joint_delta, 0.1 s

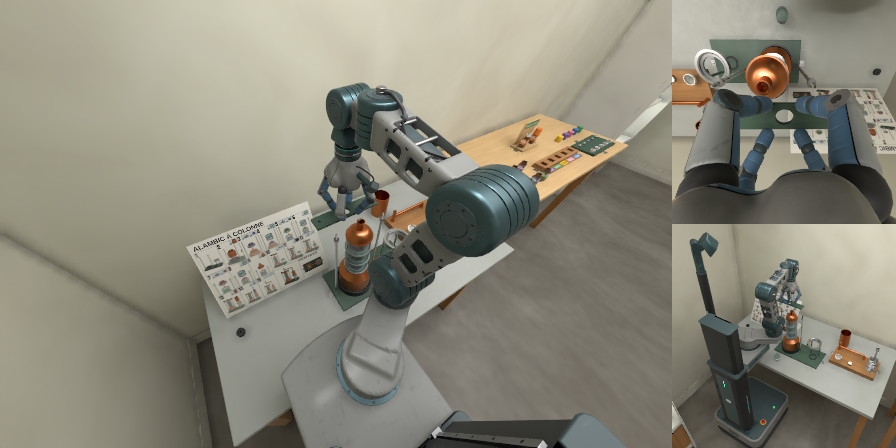R joints 55 -56 -22 112 -4 90 -40, 377 -128 409, 0 0 -100, 71 71 0, 48, tips 0 -34 157, 34 0 157, 0 34 157, -34 0 157. Torso joints 587. Base. Camera 7 122 838, 57 -34 -75, -51 -86 0

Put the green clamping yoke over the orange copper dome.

R648350542455528504476485t500526488i462500479m500462479r538500480 T501 B500500500
